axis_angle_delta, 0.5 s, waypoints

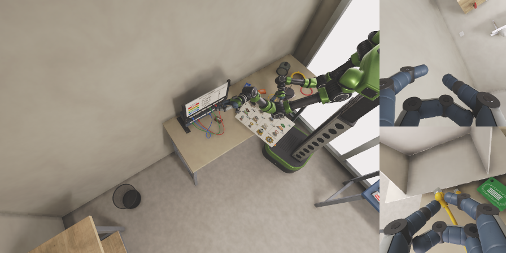R 377 214 958, -7 72 -70, 98 -8 -18, 0, tips 0 -12 146, 12 11 147, -12 -22 98. L 558 819 1451, 54 81 -22, -64 57 52, 0, tips 0 8 145, 12 -29 147, -12 22 97. Base. Camera 186 1391 2552, 34 -29 -89, -72 -69 -5

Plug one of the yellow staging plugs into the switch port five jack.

right position: 8.0 -4.6 17.6; rotation: 0.50 -0.82 -0.29 30.4; thumb: 0.0 1.2 -0.4; index: 0.0 -1.8 -0.8; middle: 0.0 0.0 -0.1
left position: 0.0 0.0 0.0; gripper: 0.0; thumb: 0.0 0.0 0.0; index: 0.0 0.1 0.0; middle: 0.0 0.0 0.0
base: 0.0 0.0 0.0
